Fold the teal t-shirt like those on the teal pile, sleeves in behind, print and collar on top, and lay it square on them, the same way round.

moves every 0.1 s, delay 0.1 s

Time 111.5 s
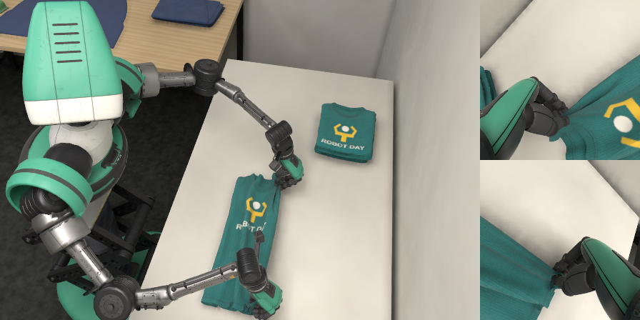C548 R505802392463592509590538479000t515537624i522550626m502547625r488547622l472549609e420769382 L529803493463592509410462522001t515466625i522449626m503450625r487453622l472451609e469745559

R512505498501501502500 L512504497
R511503497500500502500 L512503497501500501500
R510502498 L511503498
R510502498 L510503499500500500500e503497490
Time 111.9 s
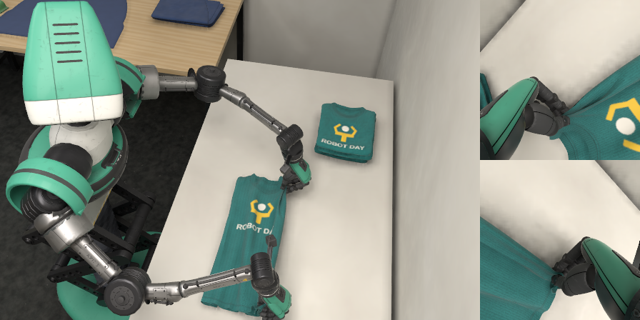C548 R511804391458590510588543480000t515537624i522550626m502547625r488547622l472549609e427765386 L535805491459590511412457521001t516466625i523450626m506450626r487453622l472451609e471745550

R509502498 L509502498
R508501498 L508501498
R505501499
hold
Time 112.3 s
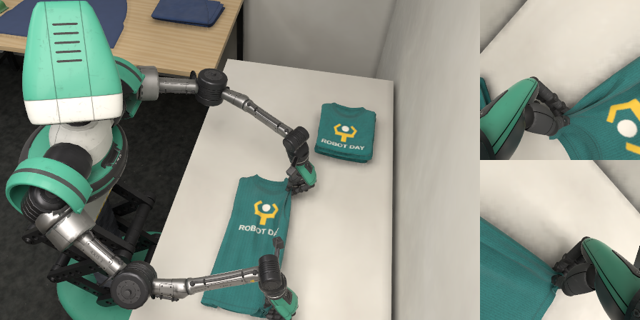C548 R514805390458590510588543480000t515537624i522550626m502547625r488547622l472549609e429763388 L538806491458590510412457521001t516466625i523450626m506450626r487453622l472451609e472745547

L500499500
hold
hold
R499500499499501499500
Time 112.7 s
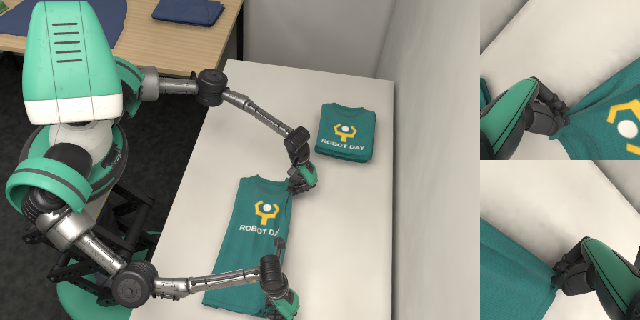C548 R515805390458590510588543480000t515537624i522550626m502547625r488547622l472549609e430763388 L538806491459591510412458521001t516466625i523450626m506450626r487453622l472451609e472745546

Rt503524490i498488495m502497498r499504501l499504502 Lt502472489i497512495m499504497r499495501l499495501
Rt501500499i500509501m500514502r498522503l497518503 Lt500496497i499491501m498486501r499484502l497480503
Rt500475501i500530501m501529501r499530501l499529502 L500499500499499499500t499520500i501470501m498474501r499468501l499470502
R501499500500500498500t501470500i500529500m500534499r501528499l500528499 L502499500499499497500t500528500i500468500m499472500r500469499l500471499
